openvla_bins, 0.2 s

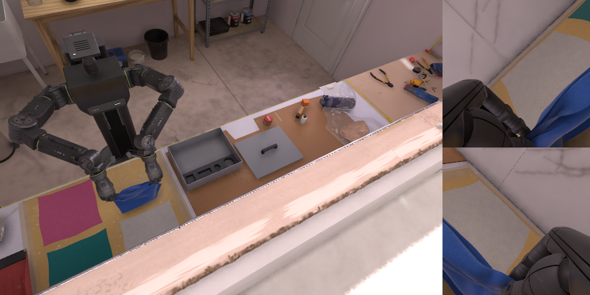R -469 213 1156, -3 56 83, 52 72 -47, 0, tips 11 32 106, 14 43 105, 2 42 107, -11 38 102, -23 40 92. L -315 156 1217, -9 59 80, -43 -75 50, 0, tips 13 -30 105, 18 -42 105, 2 -41 106, -10 -39 102, -24 -39 92. Base. Camera 1248, 7 -56 -83

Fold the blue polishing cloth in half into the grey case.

122 125 142 128 128 128 0 128 128 128 128 128 128 128 128 128 128 128 128 128 128 128 122 125 141 128 128 128 0 128 128 128 128 128 128 128 128 128 128 128 128 128 128 128 128 128 128
